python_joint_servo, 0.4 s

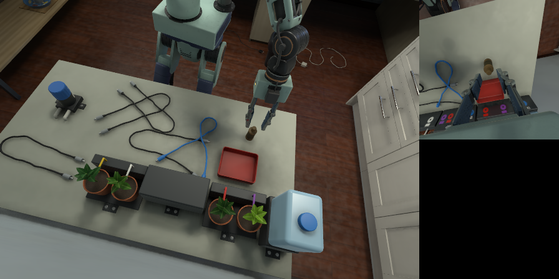R joints -58 34 -1 102 -14 35 56, 360 428 103, 21 4 -98, -21 98 0, 43. Torso joints 373. Base. Camera 790 371 703, -45 -10 -89, -37 93 8
arm.servo_j([-1.005, 0.595, -0.017, 1.787, -0.247, 0.619, 0.969])
arm.gripper.move(0.043)
torso.move(0.373)
base.move(0.000, 0.000, 0.000)

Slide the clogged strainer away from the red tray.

arm.servo_j([-1.015, 0.635, -0.026, 1.795, -0.255, 0.570, 0.987])
